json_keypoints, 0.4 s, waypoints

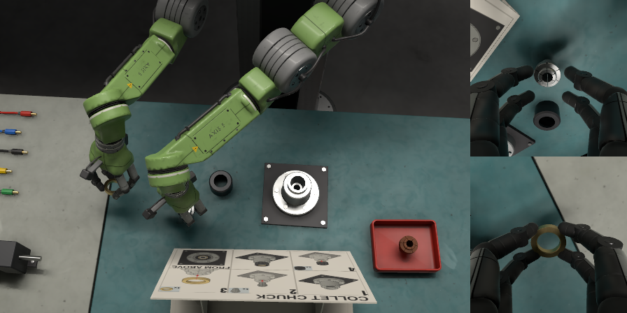R 516 -313 969, 33 -9 -94, -32 -95 -2, 22, tips 19 -19 146, 18 19 146, -18 18 146, -18 -19 146. L 524 -147 936, -1 0 -100, -60 -80 0, 36, tips 18 26 147, 18 -26 147, -18 -26 147, -18 26 147. Base. Camera 858 82 2175, -36 -10 -93, -19 98 -3
{"right": {"points": [476.1, -302.5, 1081.6, 522.5, -292.9, 969.3, 508.9, -333.1, 968.3], "thumb": [18.7, -19.2, 145.8], "index": [18.4, 19.2, 146.1], "middle": [-18.4, 18.4, 145.8], "ring": [-18.4, -18.6, 145.9]}, "left": {"points": [524.4, -147.1, 1056.2, 507.0, -169.2, 936.2, 540.6, -124.1, 936.2], "thumb": [18.1, 26.1, 146.9], "index": [18.4, -26.2, 146.9], "middle": [-18.4, -25.9, 146.8], "ring": [-18.4, 26.4, 146.7]}, "base": [0.0, 0.0, 0.000]}

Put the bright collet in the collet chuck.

{"right": {"points": [476.6, -303.3, 1081.4, 520.6, -300.2, 969.0, 511.5, -327.2, 968.2], "thumb": [17.9, -6.6, 141.0], "index": [20.4, 0.2, 139.1], "middle": [-16.4, 0.4, 138.8], "ring": [-16.4, -0.6, 137.9]}, "left": {"points": [525.5, -146.0, 1024.9, 508.3, -168.3, 904.9, 541.8, -123.1, 904.9], "index": [18.4, -26.1, 146.9], "middle": [-18.4, -26.5, 147.1], "ring": [-18.4, 26.3, 146.7]}, "base": [-0.1, 0.0, 0.000]}
